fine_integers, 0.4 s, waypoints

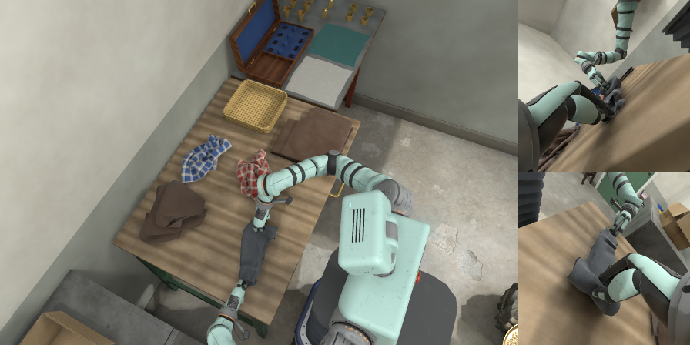R 462 -72 852, -1 -11 -99, 7 99 -11, 6, tips 13 28 105, 18 46 105, 3 46 105. L 431 141 811, 9 -66 -75, -10 74 -67, 0, tips 11 -44 102, 18 -39 104, 2 -40 104. Base. Camera 185 371 2148, 26 -43 -86, -89 -45 -5
46232,-7239,85163,-1099,-31311,1666,561,1290,2790,10491,1754,4589,10527,348,4633,10534,43059,14116,81103,-1913,28864,-11034,0,1070,-4389,10151,1759,-3898,10414,196,-3998,10359,0,0,0

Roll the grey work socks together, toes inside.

46261,-6026,85430,-848,-30832,5445,0,1691,6256,8683,1546,2279,9323,417,3433,9911,43057,14095,80934,-1914,28876,-11019,0,1658,-6715,8674,1547,-2124,9391,448,-3164,9859,-7,-11,1
